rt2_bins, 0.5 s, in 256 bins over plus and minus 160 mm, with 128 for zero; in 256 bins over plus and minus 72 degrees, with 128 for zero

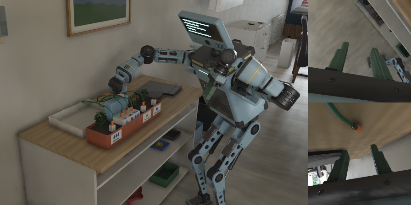R 538 -444 64, -42 -65 -63, 84 -54 -1, 42. L 420 332 339, 34 -16 -93, -39 -92 1, 43. Base. Camera 1331 1457 905, -45 -80 -40, -88 47 5

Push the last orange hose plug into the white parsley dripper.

0 129 127 117 131 126 131 185 128 128 128 128 128 128 156 128 128 128
